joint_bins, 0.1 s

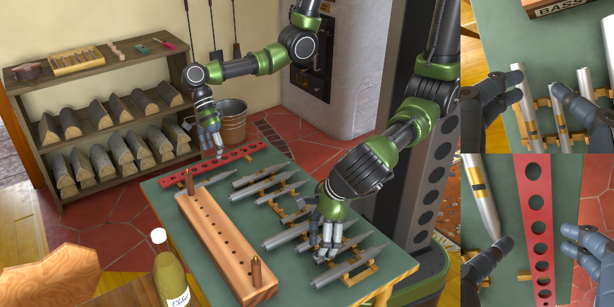R joints 1 11 78 38 -97 81, 522 -165 70, 0 -2 -100, 17 -99 2, 52, tips 0 -35 145, 12 34 146, -12 34 146. L joints 28 -6 101 33 -103 51, 441 337 89, 30 11 -95, -17 -97 -17, 31, tips 0 25 145, 12 -23 147, -12 -23 147. Torso joints 629. Base. Camera 781 863 767, -24 -79 -56, -93 35 -8

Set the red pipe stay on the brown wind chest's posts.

128 129 122 128 132 125 107 128 128 128 128 128 128 128 128 128 130 127 129 128 125 133 64 128 128 128 128 128 128 128 128 128 128 128 128 128
